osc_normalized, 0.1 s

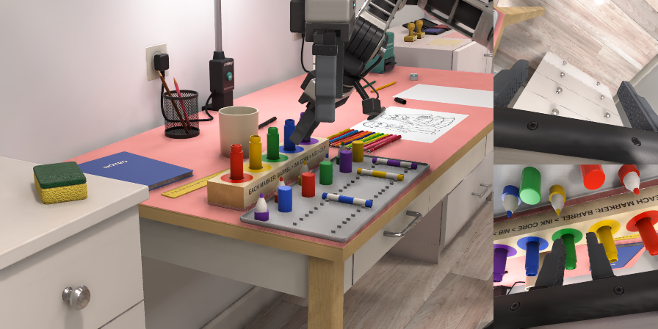R 463 -132 854, 50 -18 -85, 33 94 0, 26. L 376 322 1022, 0 0 -100, 0 100 0, 110. Base. Camera 306 1178 1212, 18 -94 -30, -98 -19 -1

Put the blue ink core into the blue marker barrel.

[-0.030, 0.036, -0.025, 0.037, 0.092, 0.000, 0.52, 0.000, 0.000, 0.000, 0.000, 0.000, 0.000, -1.00, 0.000, 0.000, 0.000]
